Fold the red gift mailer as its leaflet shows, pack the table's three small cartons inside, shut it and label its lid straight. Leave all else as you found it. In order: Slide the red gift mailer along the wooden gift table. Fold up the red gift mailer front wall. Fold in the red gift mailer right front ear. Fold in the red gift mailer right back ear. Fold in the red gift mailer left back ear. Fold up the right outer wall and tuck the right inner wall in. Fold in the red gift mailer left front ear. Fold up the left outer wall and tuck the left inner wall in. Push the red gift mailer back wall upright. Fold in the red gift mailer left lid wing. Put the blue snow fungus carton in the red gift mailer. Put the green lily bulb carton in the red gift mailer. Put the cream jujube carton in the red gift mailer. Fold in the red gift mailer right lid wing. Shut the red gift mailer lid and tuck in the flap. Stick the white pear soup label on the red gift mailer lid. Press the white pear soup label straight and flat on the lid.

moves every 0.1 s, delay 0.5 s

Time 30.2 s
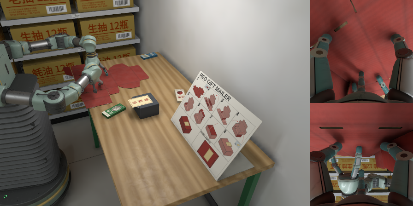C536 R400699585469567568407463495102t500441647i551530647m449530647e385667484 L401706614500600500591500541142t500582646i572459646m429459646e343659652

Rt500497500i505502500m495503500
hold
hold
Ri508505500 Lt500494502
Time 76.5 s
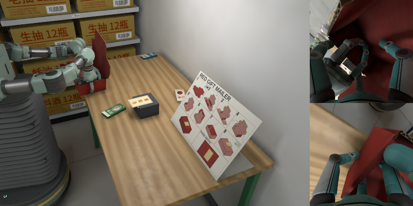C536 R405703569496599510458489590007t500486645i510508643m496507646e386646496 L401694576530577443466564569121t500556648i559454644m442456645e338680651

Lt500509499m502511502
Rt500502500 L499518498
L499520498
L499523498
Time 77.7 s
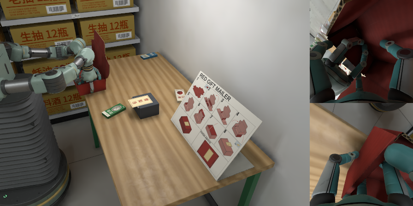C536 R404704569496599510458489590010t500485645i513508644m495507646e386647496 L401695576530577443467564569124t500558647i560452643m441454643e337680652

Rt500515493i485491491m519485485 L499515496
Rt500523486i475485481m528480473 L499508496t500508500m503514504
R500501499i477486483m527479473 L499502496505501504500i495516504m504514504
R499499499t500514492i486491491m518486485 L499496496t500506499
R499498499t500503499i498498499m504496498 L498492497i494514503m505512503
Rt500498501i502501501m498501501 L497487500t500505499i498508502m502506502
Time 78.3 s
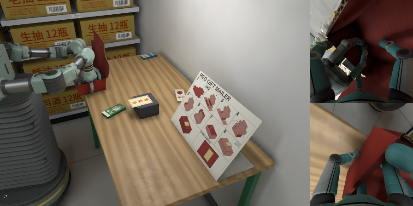C536 R404704569496599510458489590008t500486645i512508644m496507646e386647496 L401695576530576443467564569124t500557647i561452643m441454643e337680652

R498498499498500499500t500496500i503501500m497501500 L495481505503501502500i498506502m501505502
R498499500497500498500t500499500i501499499m499499499 L493478510i499506502m500504501
Rt500498500i502500500m498499500 L494481509i501503501
Rt500491501i510504501m487504500 L495489506i501501500m500501500
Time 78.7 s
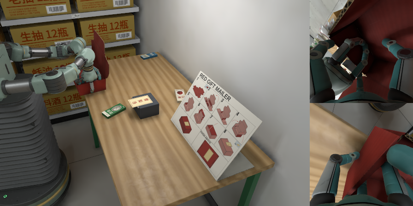C536 R404704569495599510458489590005t500488644i510507643m498507645e386647496 L401693576528578444466563570124t500564647i560458645m441459645e338679651

Rt500487501i516507503m479507500
Rt500488501i512506503 Lm500499500
R499499499t500496501i505503502m490503501
R499498498t500503501i498499501m501497501 L499498499
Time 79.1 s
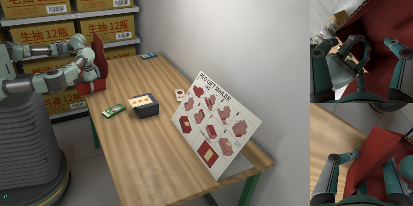C536 R404704569496600508458491590010t500484645i512508643m496509646e385646497 L400688578526580446465560572120t500568647i558466647m441466647e339674652

R498496498m502498501 L500496499
R498495498499499500500t500503499i496498499m503498499 L499493503500501499500
R497496499498499499500t500499500i500500501m498501500 L495489511500502498500
R497498501496499498500t500492500i506503500m493504500 L490486521501504496500t500499500i499500500m501500500
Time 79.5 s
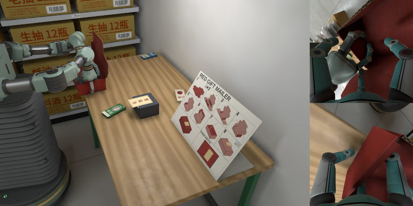C536 R404704569497600507458492590039t500472646i525514646m478514646e385645498 L399687579526580446465560572120t500568647i559466647m441466647e339672653

R496499502495500497500 L484486530502506493500
R496500503495500498500t500493500i506503500m494504500 L479487535503508491500t500498500i498501500m502501500
R497500502496500498500t500492500i507504500m492504500 L474488537503509490500t500494501i493504501m507504501
Rt500494500m494503500 L471489537503509490500t500499500i498501500m501501500
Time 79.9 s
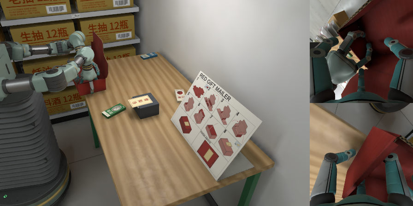C536 R404703569497600507457493590033t500476646i522513646m480512646e385645498 L399686579526580446466560572120t500568647i559466647m441466647e339672653

R500500500t500490500i509506500m490505500 L469491536503509490500t500495501i494504501m506504501
R501500500t500495500i505503500m495503500 L467492535503509491500t500501499i502499499m498499499
Rt500489500i510506500m490506500 L466494534503509491500t500501500
R501500501t500495500i505503500m495503500 L465495533503509490500i503498499
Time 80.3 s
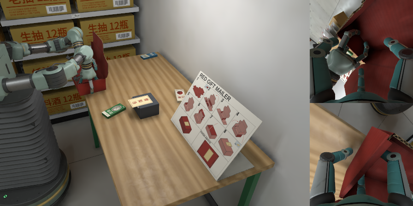C536 R403703570499600502457498590048t500467647i528516646m472516646e385643500 L395682589529579446475561575118t500567646i558467647m442467647e333670659

Rt500488500i511506500m490506500 L464497532503509490500t500501500i501499500m499499500
R501500501t500496500i504503500m496503500 L463498531503510490500t500499500
Rt500489500i510506500m490506500 L462500530503510490500m501500500
R501500500t500495500i505503500m495503500 L461502529503510490500t500498500i499501500m501501500
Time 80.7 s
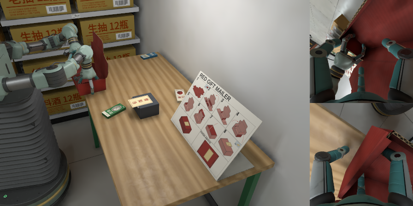C536 R403703571500600500457500590067t500458647i536521646m464520647e384643502 L385679601532577445489560579110t500563647i554469647m446469647e320668669

R501500500t500488500i511506500m489506500 L461504528503510489500t500499500
R501500500t500495500i505502500m495503500 L461507527503511489500t500499500i498501500m502501500
R501500501t500489500i510506500m490506500 L463510526504511488500t500494500i492504501m508505501
R500501500t500496500i504502500m496502500 L466514524504512488500t500499500i498501500m502501500
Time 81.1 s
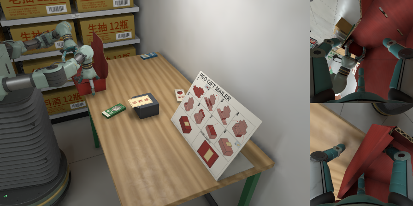C536 R404704571500600500457500590087t500448647i544526647m456526647e384643503 L374678611535575444504558581114t500565647i556468647m444467647e304667676

R500504500t500489500i510506500m490506500 L470518521504512488500t500494500i492505500m508505500
R500507499t500489500i509505500m491505500 L476521517504512488500t500501500i502499500m498499500
R500510499 L483525514504511487500i502499500m498499500
R499513499t500496499 L490529510504511487500
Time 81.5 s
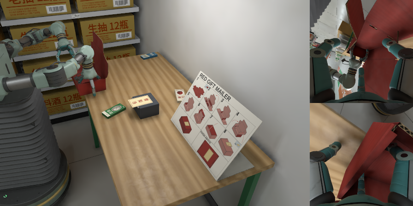C536 R404704572500600500457500590107t500438647i553531647m447531647e384643503 L362680620537573443520554582111t500563647i555469647m445468647e283663682

R498517499i503502499m498501499 L497532507503510488500
R498520499i503502499 L501529504503509490500
Ri504502499 L503520502
hold
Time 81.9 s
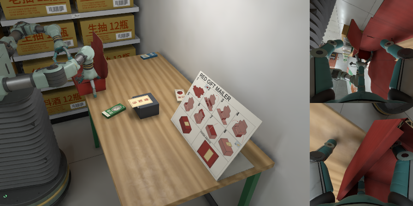C536 R405705572500600500457500590132t500425647i563537647m436537647e384644504 L353686627539570441537547580101t500559647i550471647m450471647e264649682

Rt500501501
Ri504503500m497501500
hold
hold
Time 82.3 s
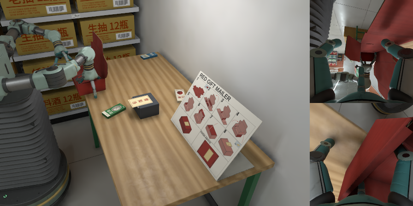C536 R405705572499600502457497590134t500424646i564537646m435538647e384645504 L351695629541567439550539577106t500561647i552470647m448470647e260644681

Ri503503500
Rm497502500 L501499500
Rt500502501i500501501m497501500 L502499500
Rt500503501i499501501
